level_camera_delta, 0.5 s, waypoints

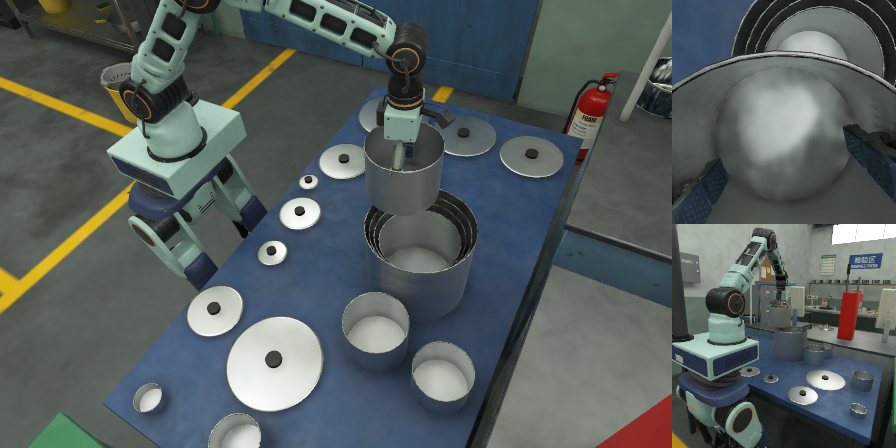R 82 679 694, 0 100 0, -27 0 -96, 114. Base. Camera 971, -7 77 64, 100 9 0

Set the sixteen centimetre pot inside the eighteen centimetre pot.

R531513418500516499505 B500500500
